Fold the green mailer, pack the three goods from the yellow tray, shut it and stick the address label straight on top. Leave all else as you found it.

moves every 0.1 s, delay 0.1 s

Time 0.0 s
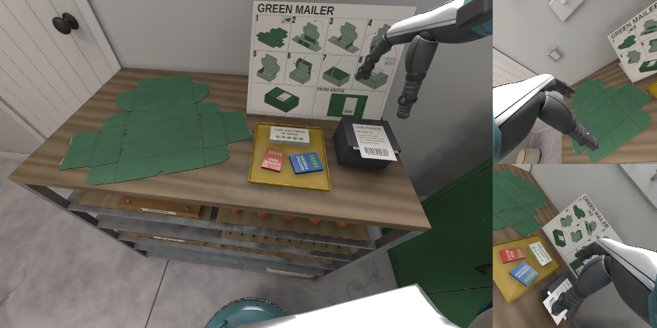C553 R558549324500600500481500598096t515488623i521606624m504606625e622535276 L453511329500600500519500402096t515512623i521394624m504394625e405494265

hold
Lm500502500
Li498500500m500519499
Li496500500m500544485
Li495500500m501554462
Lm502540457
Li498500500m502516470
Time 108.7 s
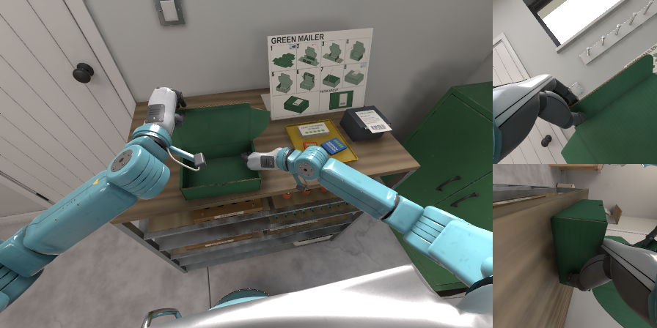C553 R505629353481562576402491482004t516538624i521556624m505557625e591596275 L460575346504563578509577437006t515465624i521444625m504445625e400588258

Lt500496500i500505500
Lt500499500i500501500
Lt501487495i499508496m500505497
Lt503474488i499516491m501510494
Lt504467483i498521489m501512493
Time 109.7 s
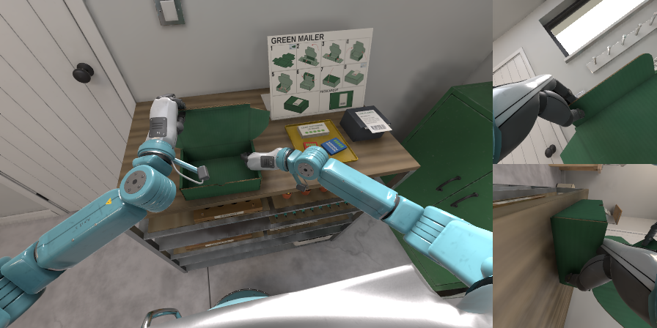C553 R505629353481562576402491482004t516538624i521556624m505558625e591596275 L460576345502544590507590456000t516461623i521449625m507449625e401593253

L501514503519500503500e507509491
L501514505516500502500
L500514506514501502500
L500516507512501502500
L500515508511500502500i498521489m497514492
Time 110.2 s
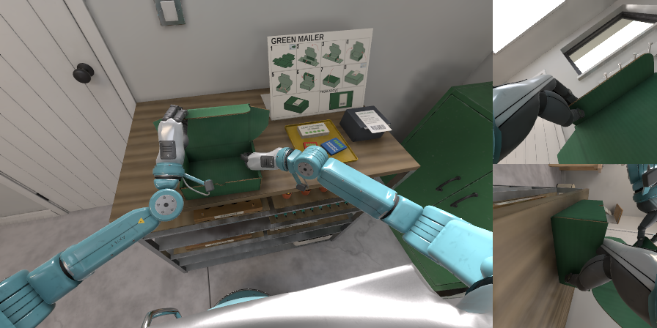C553 R505630353481563576402491483004t517538624i521556624m505557625e591596275 L459581347501513599502599487000t517460623i521449625m508449625e404597248

L500515509511500502500
L500514509510500502500
L500512507507500501500t502477489i499516492m498512493
L500505502499500500500t501492497i500505498m499504498
L500498498490500498500t501500500i501500500m501500500
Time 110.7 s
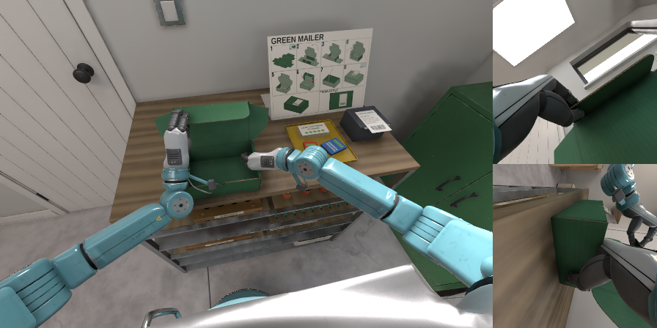C553 R505630353481563576402491483004t517538624i521556624m505557625e591596275 L459585350501495600500600505000t515461623i519449625m505448625e409597253

L500493494483500497500t501501500i502499500m502499500
L500489493481500497500t500501500i500498500m501499500
L498488493480500497500t500502499i500498499m501499499
L494488494479500497500t500505500i500494499m501494499e486495494
L484489494480500498500t500511501i500487500m499486500
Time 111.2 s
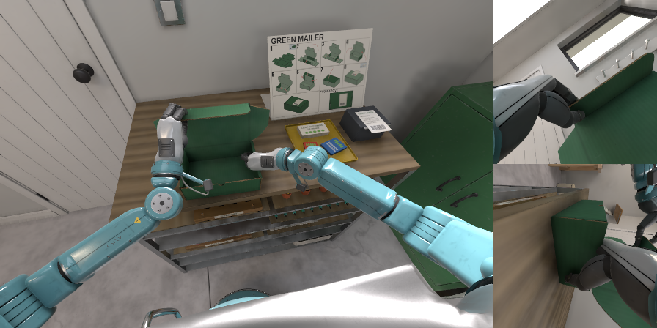C553 R505630353481562576402491483004t517538624i521556624m505557625e591596275 L459581347501526597505597474004t516463623i521445625m508444626e404598247

L474491495482500498500t499509501i500485500m499488500
L466493495482500497500i500492501m498494500
L464495495483501497500i500499501m497499500e465472494
L476497497490501499500e475479496
L491500500496500500500t500501500
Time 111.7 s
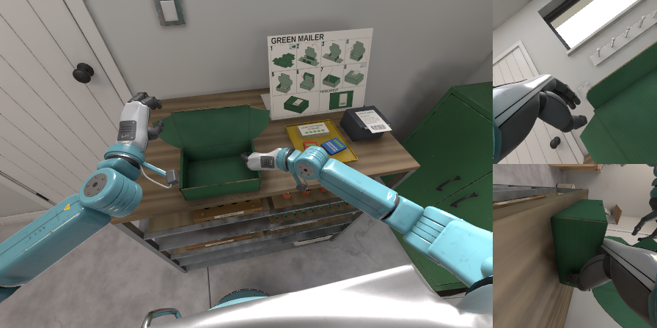C553 R505629352481562576402491482004t517538624i521556624m505557625e591596275 L444577343503554584508584446026t515473624i521432626m505432625e390588244

hold
hold
hold
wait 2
L500501502
hold
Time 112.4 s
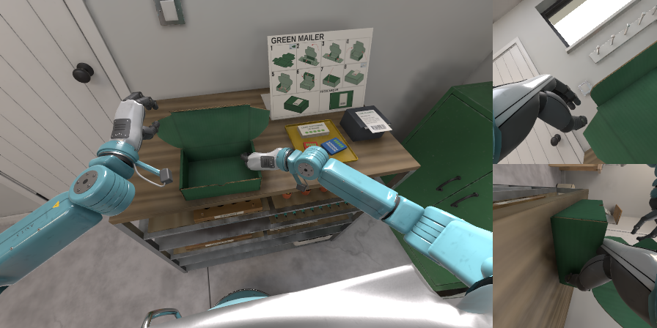C553 R505629352481562576402491482004t517538624i521556624m505557625e591596275 L443578343503555583508583444026t515474624i521433626m504432625e387586244

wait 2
Rt501518493i499490496m500495498
Rt501500500i500499500m500499500
Rt500499500i500501500m500501500
Rt500499500i500501500m500502500
Rt499499499i500502499m500502499
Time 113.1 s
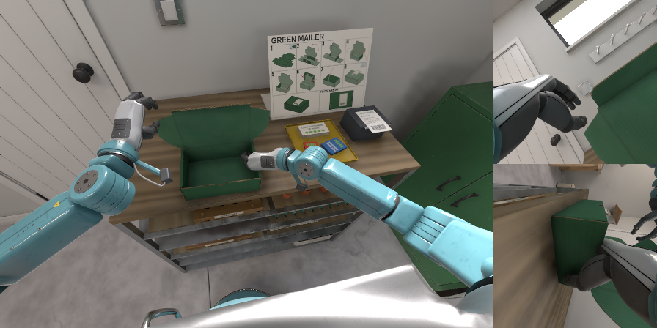C553 R505629352481561577402491482008t518535624i522557625m505559625e591596275 L443578343503555583508583444026t515474624i521433626m504432625e388586244

Rt499498500i500503500m500503500
Rt498495499i500505500m500504500
Rt498495500i500504501
hold
Rt499499501
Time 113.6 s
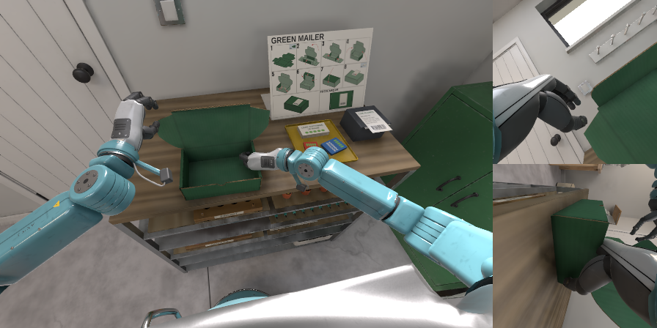C553 R505629353480560577402491482018t516530624i522563625m505563625e591596275 L443578343503555583508583444026t515474624i521433626m504432625e388586244

R502510498t500494500i500507500m500506500 L500499501497499504500t500504501i500496500m500496500
R502507498t500493500i500508500m500508500 L500497502490497511500
R502498498 L500495503485495516500t500503500
R502485498 L500495502483496518500
R501469499e503499498 L500496501482497519500
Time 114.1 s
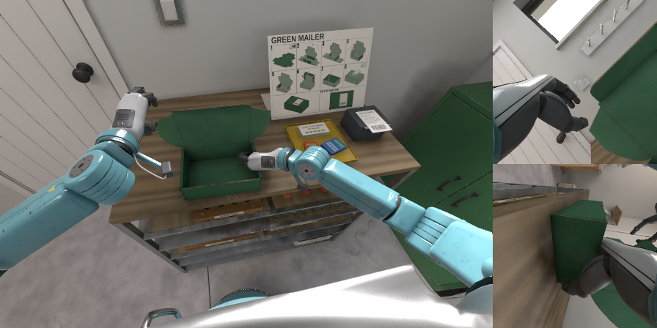C553 R506628352481560578402492482033t515523624i522571625m505571625e592596274 L442577343489566574497574433033t515477625i521429626m504429625e388582250

R500456500503500500500e502496503 L499496501481498519500
R502458501499504501500 L499497502481500518500
R506468502494512503500 L499497503481502516500
R512481502490518506500 L498497503480503516500
R520491501489520507500 L498497502480504516500e507474523
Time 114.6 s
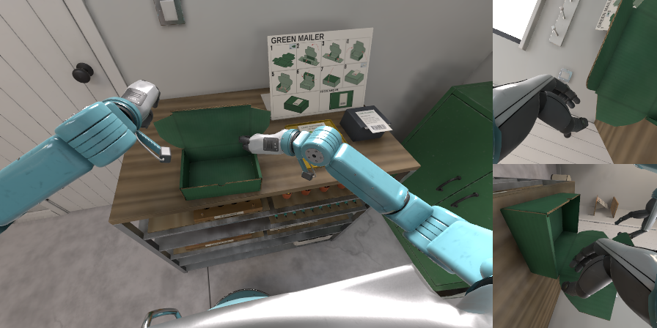C553 R507609352487562577401489493034t515523624i522571625m505571625e591596275 L441576343464580549478544413034t515477624i521429626m504428626e391572264

R527499502489520506500t500494500i499506500m500506500 L499498502480506514500
R532504504489519506500t500488500i499511500m500511500 L499499502480508513500
R535506507488519506500t500484500i500516500m500515500 L498499502480510512500
R537507511488519506500t500484500i500516500m500515500 L497499502480511511500
R538508515489520506500i500510500e497503495 L498500502480513509500
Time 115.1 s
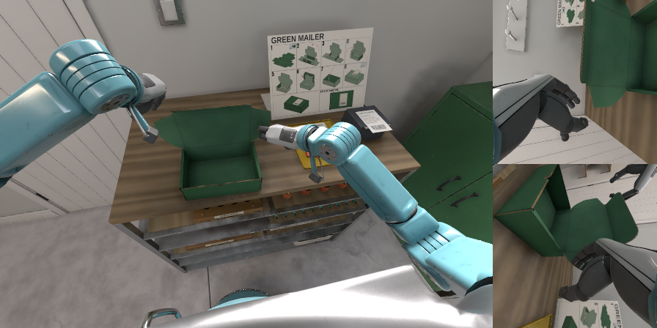C553 R524610354505577564407480531061t515509624i521585626m504585625e590600268 L439574343448582526459502409034t515477624i521429626m504428626e395560274

R538508519489520506500e495502499 L498500502481514508500
R538507523488520506500 L497500502482516506500
R536505527489519506500 L497501501482517505500
R535504531489519506500 L497502501483519503500
R534503533489520506500 L497501500485520501500
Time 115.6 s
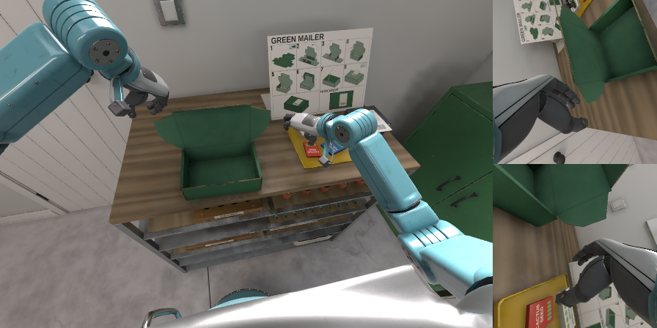C553 R544614365514589543427480565076t515501624i521592626m504592625e588600270 L438575344443581513437467429034t515477624i521429626m504428626e398552278

R532502535489520506500 L496501500486521500500
R529503536489519506500 L496502500487521499500
R526504536489519507500 L496502500488522497500
R523505534489520506500 L495502500490523495500
R519509528489520506500 L495502500493523494500
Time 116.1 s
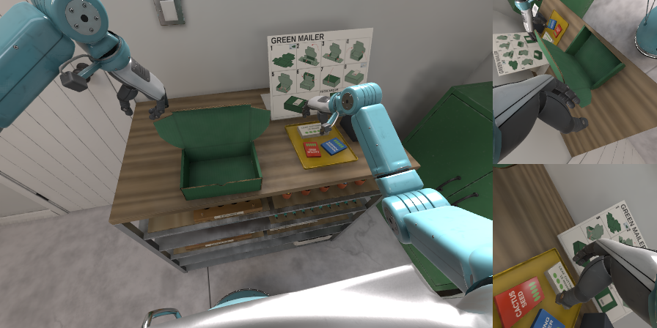C553 R560617382513598518457490590076t515501624i521592626m504592625e582593285 L436576344450586515416457468034t515477624i521429626m504428626e399549280

R515515522490520506500 L495503499494523493500
R509516514492515504500 L495504499495523491500
R504509506496507501500 L495503499497523490500
L494503499500523489500
L494503499502523488500
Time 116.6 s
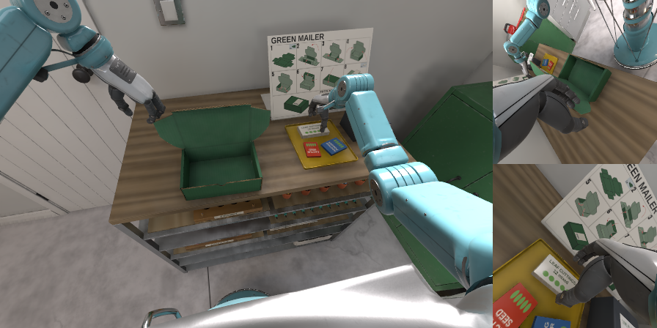C553 R565622389508600501481501598076t515501624i521592626m504592625e575585295 L434577344473593524405470510034t515477624i521429626m504428626e398550279

L494505499503522488500
L495505500504521487500
L495505499506520487500
L494505499508519486500
L494506499509519486500
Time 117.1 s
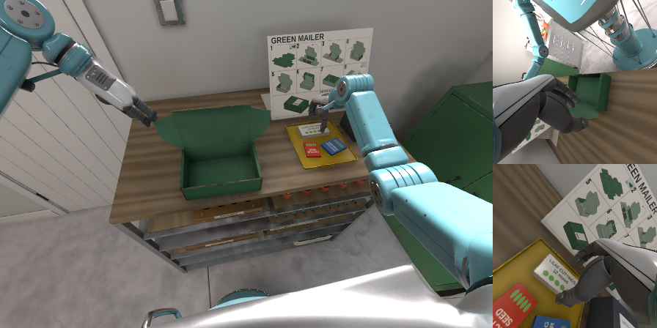C553 R565622389509600501481500598076t515501624i521592626m504592625e575586295 L433580344507593535411489545034t515477624i521429626m504428626e396554277

L494506499510519485500
L495506499511517485500
L495506500513515485500
L495507500514515485500
L495508499514515485500
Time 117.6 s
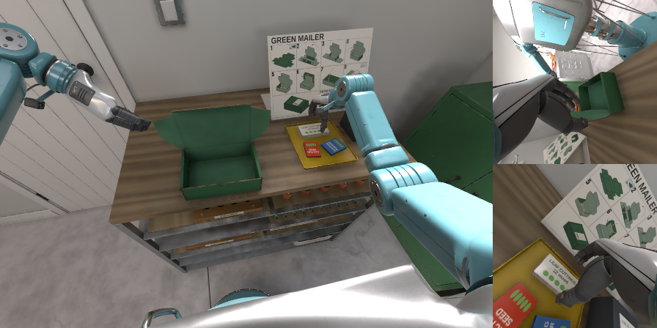C553 R566622389509600501481500598076t515501624i521592626m504592625e575586295 L431582344544578545428500569034t515477624i521429626m504428626e395559274

L497506500511511488500
L499503500506505494500
hold
hold
hold
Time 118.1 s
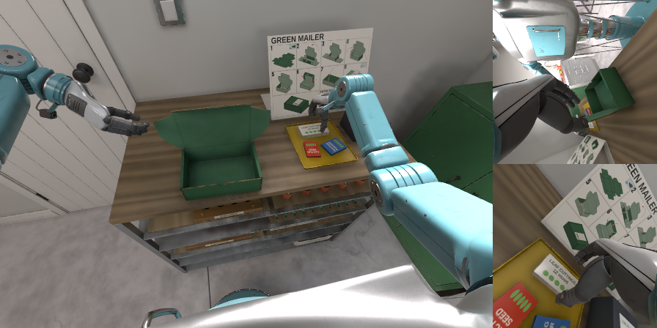C553 R566622389509600501481500598076t515501624i521592626m504592625e575586295 L431584344560565548437500578034t515477624i521429626m504428626e396562274

L500500500500500500500
R500502500
R500511497500501501500
R499520495
R499520496
R500515499
R500512500
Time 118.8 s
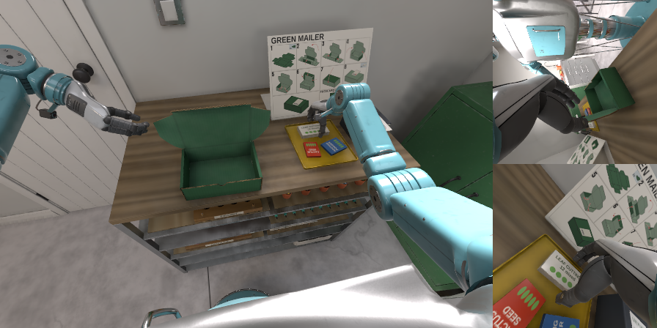C553 R565628388508600501481500598076t515501624i521592626m504592625e575588293 L431584344560564548437500578034t515477624i521429626m504428626e396562274

R500511500
R500507500
hold
R499500500
Rt500504500i500498500m500497500
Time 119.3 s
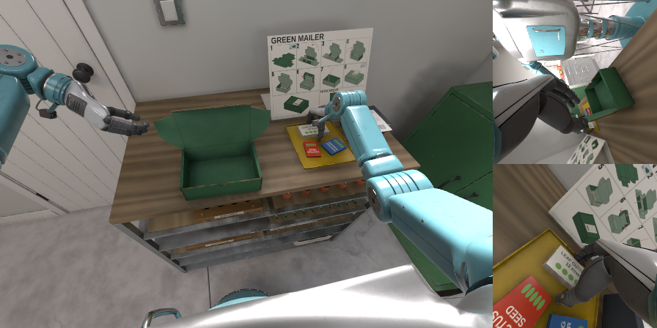C553 R565633388508600501481500598076t515501624i521592626m504592625e574589293 L431584344560565548437500578034t515477624i521429626m504428626e396562274

Rt500506500i500496500m500495500
Rt500506500i500496500m500495500
Rt500506500i500496500m500495500
Rt500505500i500496500m500495500
Rt500505500i500495500m500495500
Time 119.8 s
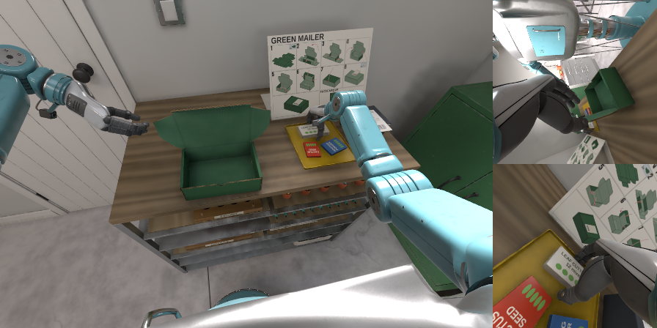C553 R565633388508600501481500598064t515508624i521587625m504587625e574589293 L431584344560565548437500578034t515477624i521429626m504428626e396562274

Rt500505500i500495500m500495500
Rt500504500i500495500m500495500
Rt500504500i500495500m500495500
Rt500499500i500495500m500501500
Rt500502500i500499500m499500500
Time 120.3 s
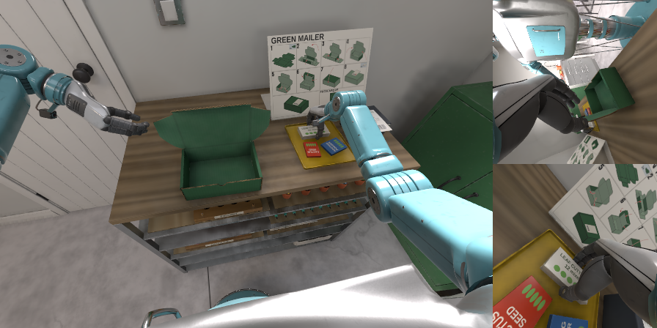C553 R565633388508600501481500598053t515513624i521581626m505580625e574589293 L431584344560565548437500578034t515477624i521429626m504428626e396562274

Rt500507500i500498500m500499500
Rt500508500m500498500
Ri500496500m500497500
Rt500507499i500495499m500496499
hold
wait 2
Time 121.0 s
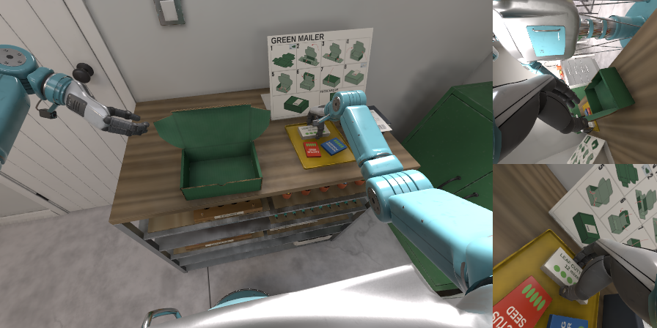C553 R565633388508600501481500598051t515514624i521579625m504580625e574589293 L431584344560565548437500578034t515477624i521429626m504428626e396562274

Re513495500
Re521490501
Re523488502
Re520487503
Re518486503
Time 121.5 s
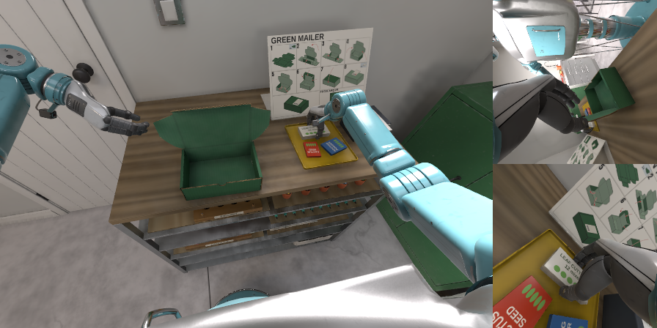C553 R565633388508600501481500598051t515514624i521579625m504579625e581585294 L431583344560565548437500578034t515477624i521429626m504428626e396562274

Re517484504
Re515483504
Re514483504
Re512483505
Re510483505
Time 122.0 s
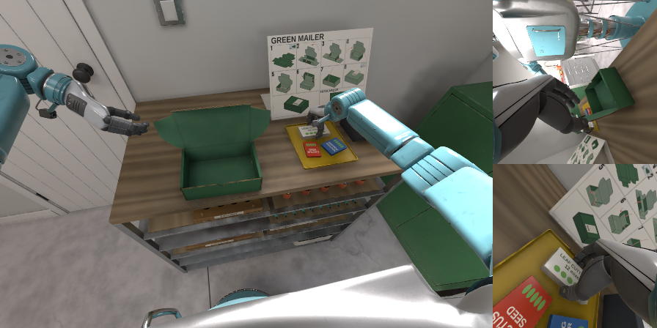C553 R565633388508600501481500598051t515514624i521579625m504579625e589577296 L431584344560564548437500578034t515477624i521429626m504428626e396562274

Re509482505
Re507482506
Re506482506
R501500500
Rt502507500m500498500
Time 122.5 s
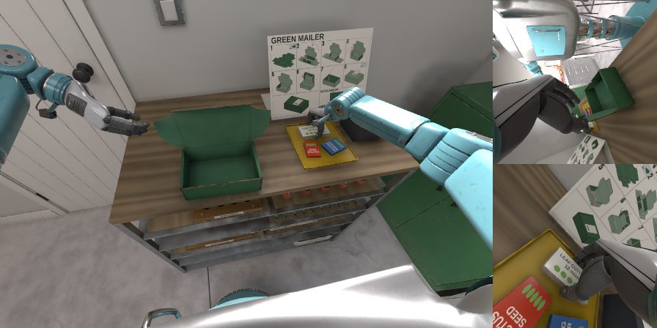C553 R565633388508600501481500598051t515514624i521579625m504579625e593568299 L431584344560564548437500578034t515477624i521429626m504428626e396562274

R500500500500500500500
hold
hold
R500496500
R500490500
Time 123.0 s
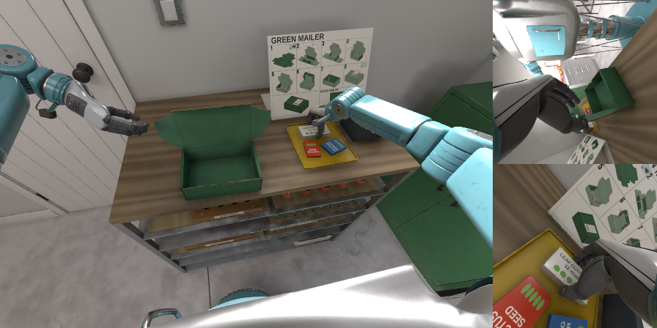C553 R565632388508600501481500598051t516514625i521580625m504580625e594567299 L431583344560565548437500578034t515477624i521429626m504428626e396562274

R500481500e507489500
R498473498t499507499i500496500
R488466490
R476461482
R470459478
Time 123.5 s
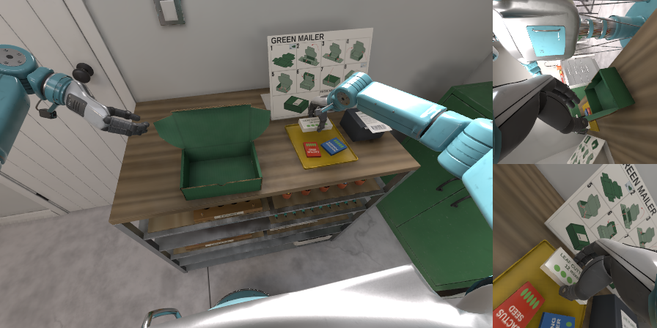C553 R562620385508600502481500598051t516514624i521580625m504580625e598562298 L431584344560565548437500578034t515477624i521429626m504428626e396562274

R469458478
R469459478
R468458479
R468459479499501500500e493485509
R468459479e490484511
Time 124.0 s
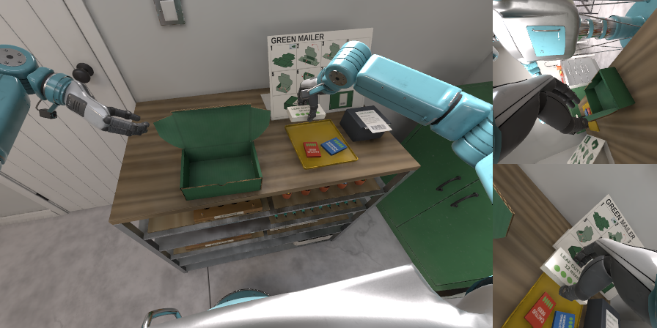C553 R545598374508600502482499598051t516514624i521580625m504580625e600556299 L431584344560565548437500578034t515477624i521429626m504428626e396562274

R468459478e488485511
R468460476e485486512
R469461474e484485512
R470464471499500500500
R470466467
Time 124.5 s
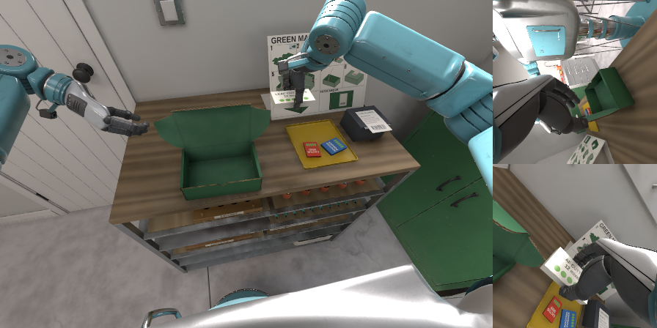C553 R529577362508600501483500598051t516514624i521580625m504580625e594548305 L431584344560565548437500578034t515477624i521429626m504428626e396562274

R470470464
R469478461499501499500e477486511
R468486458e477479510
R466498458e478474508
R465509461e476475507
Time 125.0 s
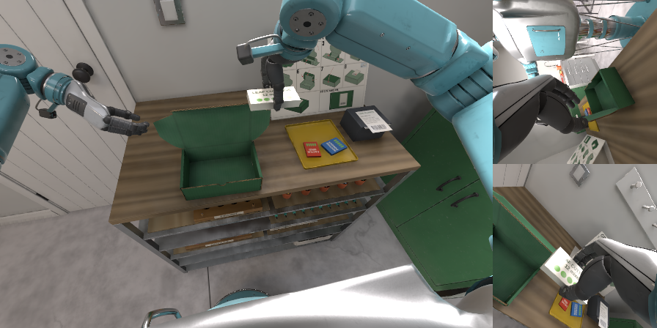C553 R512565341509600501484501599051t515514624i521580625m504580625e583540310 L431583344560565548437500578034t515477624i521429626m504428626e396562274

R464522469e472479506
R464533477499501500500e468495507
R464539487e466512507
R464542494500501501500e465522505
R465543501e466523502
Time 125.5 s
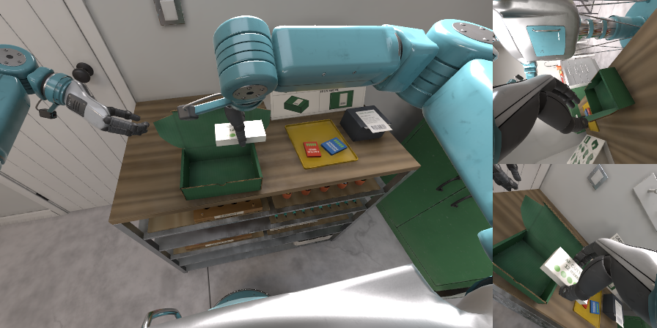C553 R494580329509600500485501599051t515514624i521580625m504580625e568534314 L431583343560565548437500578034t515477624i521429626m504428626e396562274

R466544505e468523500
R467544509e469524498
R467543513501500501500e469525496
R467543516e470528493
R470540516
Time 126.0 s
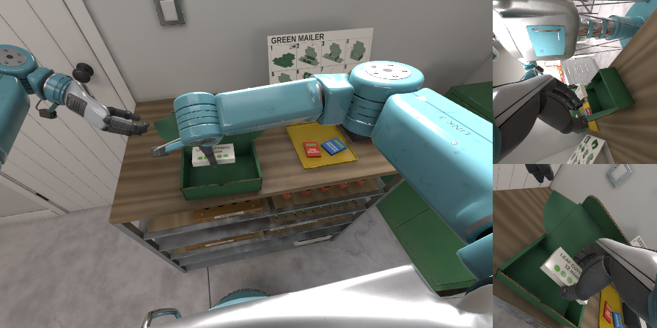C553 R476603333509600500485501599051t515514624i521580625m504580625e550547314 L431584344560565548437500578034t515477624i521429626m504428626e396562274

R482525510
R494509504
R500500502
R501500501501500500500 L500500500
hold
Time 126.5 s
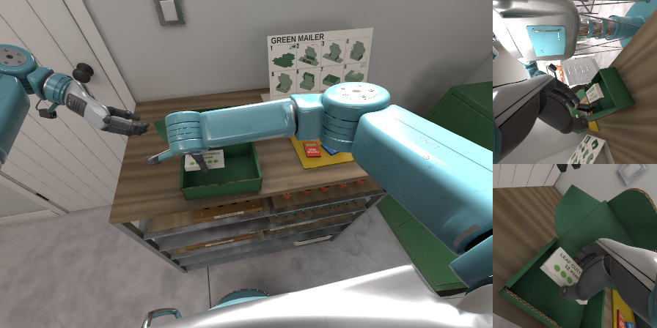C553 R469612336508600501485500599051t515514624i521580625m504580625e542554312 L431584344560565548437500578034t515477624i521429626m504428626e396562274

hold
R501510501
R501521501
R501528501
R500528501
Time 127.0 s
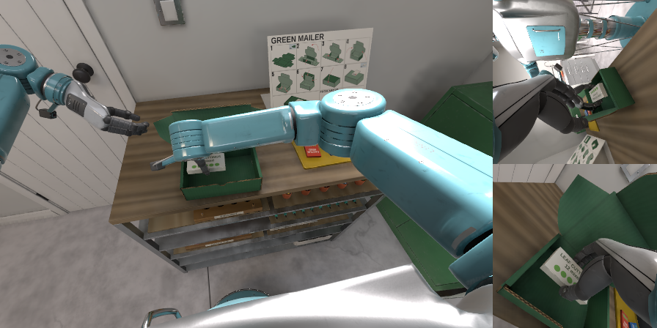C553 R469617337509600501485500599051t515514624i521580625m504580625e542556311 L431584344560565548437500578034t515477624i521429626m504428626e396562274

R500529500
R500528500
R500523500e497509496
R500516500t500505500i500497500
R500509500t500502500i500499500m500499500
